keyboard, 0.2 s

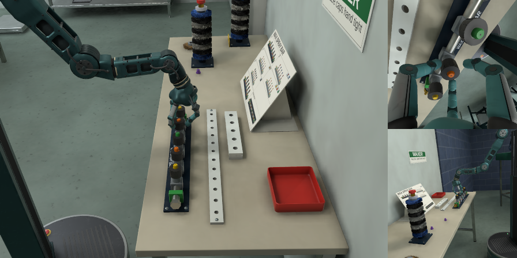R -83 782 1151, -21 98 0, -98 -21 3, 51, tips 0 -34 152, 29 17 152, -29 17 152. Base. Camera 895, -2 58 81, 100 3 0

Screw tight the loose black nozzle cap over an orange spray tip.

> f1 x3 thumb 0 2 0 index -2 -1 0 middle 2 -1 0
